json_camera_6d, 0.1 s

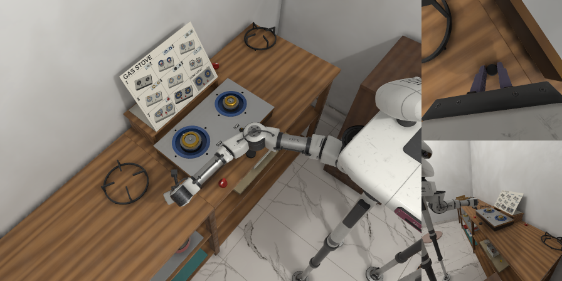R -152 221 1564, -19 7 98, 88 -43 20, 25. Base. Camera 2263, -6 -53 -85
{"arm": {"position": [-0.152, 0.221, 1.564], "rotation": [-0.433, -0.901, -0.017, 0.882, -0.427, 0.201], "gripper": 0.025}, "base": [0.000, 0.000, 0.000]}

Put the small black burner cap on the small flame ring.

{"arm": {"position": [-0.146, 0.193, 1.544], "rotation": [-0.440, -0.898, -0.018, 0.878, -0.434, 0.205], "gripper": 0.000}, "base": [0.000, 0.000, 0.000]}
